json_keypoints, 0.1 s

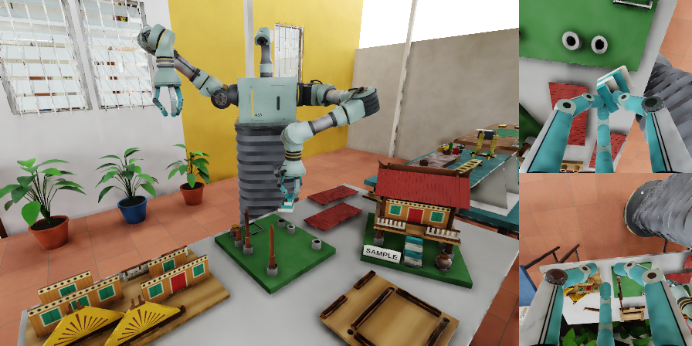R 375 -364 440, 0 0 -100, 0 100 0, 29, tips 0 -23 147, 20 11 147, -20 11 147. L 425 77 116, 0 0 -100, -28 -96 0, 8, tips 0 19 146, 8 -6 143, -4 -6 144. Base. Camera 1331 -58 530, -94 1 -33, 2 100 -2
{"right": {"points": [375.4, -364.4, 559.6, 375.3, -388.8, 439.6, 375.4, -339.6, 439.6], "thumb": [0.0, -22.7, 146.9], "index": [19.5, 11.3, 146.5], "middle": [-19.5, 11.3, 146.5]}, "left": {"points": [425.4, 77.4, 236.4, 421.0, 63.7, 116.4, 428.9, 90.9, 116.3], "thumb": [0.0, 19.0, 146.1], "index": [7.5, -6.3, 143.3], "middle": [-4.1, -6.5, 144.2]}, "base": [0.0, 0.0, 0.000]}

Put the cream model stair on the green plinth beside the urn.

{"right": {"points": [375.1, -364.4, 559.6, 375.0, -389.0, 439.6, 375.1, -339.5, 439.7], "thumb": [0.0, -22.6, 146.9], "index": [19.8, 11.5, 146.7], "middle": [-19.8, 11.5, 146.7]}, "left": {"points": [454.0, 37.0, 236.1, 449.9, 28.2, 116.1, 459.0, 46.0, 116.2], "thumb": [0.0, 4.0, 139.0], "index": [-3.5, 2.6, 135.2], "middle": [8.7, 4.7, 133.8]}, "base": [-0.1, 0.1, 0.000]}
